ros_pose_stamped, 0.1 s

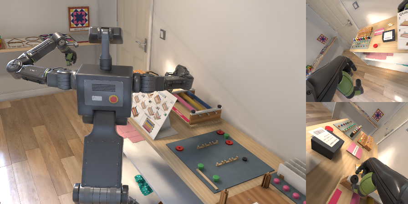R 622 -392 928, 0 0 -100, 88 48 0, 19, tips 14 22 124, 15 70 125, 6 44 73, -10 41 65, -21 40 58. L 400 268 1168, 0 -1 -100, -96 27 0, 16, tips 17 -26 107, 17 -69 108, 6 -44 74, -10 -40 66, -22 -39 60. Base. Camera -1486 -201 1857, 90 -3 -44, -1 -100 6
right_pose: {position: {x: 0.6218, y: -0.3923, z: 0.9284}, orientation: {x: -0.510, y: -0.860, z: 0.000, w: 0.003}}
right_gripper: {position: 0.0194}
right_thumb: {thumb_x: 0.0141, thumb_y: 0.0222, thumb_z: 0.1240}
right_index: {index_x: 0.0152, index_y: 0.0696, index_z: 0.1253}
right_middle: {middle_x: 0.0063, middle_y: 0.0435, middle_z: 0.0728}
right_ring: {ring_x: -0.0096, ring_y: 0.0409, ring_z: 0.0649}
right_little: {little_x: -0.0211, little_y: 0.0400, little_z: 0.0583}
left_pose: {position: {x: 0.3998, y: 0.2677, z: 1.1678}, orientation: {x: 0.604, y: -0.797, z: 0.003, w: 0.003}}
left_gripper: {position: 0.0156}
left_thumb: {thumb_x: 0.0168, thumb_y: -0.0258, thumb_z: 0.1066}
left_index: {index_x: 0.0169, index_y: -0.0689, index_z: 0.1081}
left_middle: {middle_x: 0.0064, middle_y: -0.0438, middle_z: 0.0738}
left_ring: {ring_x: -0.0099, ring_y: -0.0403, ring_z: 0.0660}
left_little: {little_x: -0.0216, little_y: -0.0391, little_z: 0.0599}
base: {forward: 0.0000, left: 0.0000, turn_left: 0.000}

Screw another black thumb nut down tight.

right_pose: {position: {x: 0.6220, y: -0.3926, z: 0.9310}, orientation: {x: -0.510, y: -0.860, z: 0.000, w: 0.003}}
right_gripper: {position: 0.0192}
right_thumb: {thumb_x: 0.0145, thumb_y: 0.0227, thumb_z: 0.1240}
right_index: {index_x: 0.0147, index_y: 0.0708, index_z: 0.1253}
right_middle: {middle_x: 0.0062, middle_y: 0.0436, middle_z: 0.0739}
right_ring: {ring_x: -0.0096, ring_y: 0.0399, ring_z: 0.0655}
right_little: {little_x: -0.0211, little_y: 0.0392, little_z: 0.0590}
left_pose: {position: {x: 0.3997, y: 0.2675, z: 1.1679}, orientation: {x: 0.604, y: -0.797, z: 0.003, w: 0.003}}
left_thumb: {thumb_x: 0.0167, thumb_y: -0.0258, thumb_z: 0.1066}
left_index: {index_x: 0.0170, index_y: -0.0686, index_z: 0.1082}
left_middle: {middle_x: 0.0065, middle_y: -0.0439, middle_z: 0.0739}
left_ring: {ring_x: -0.0100, ring_y: -0.0397, ring_z: 0.0657}
left_little: {little_x: -0.0206, little_y: -0.0391, little_z: 0.0594}
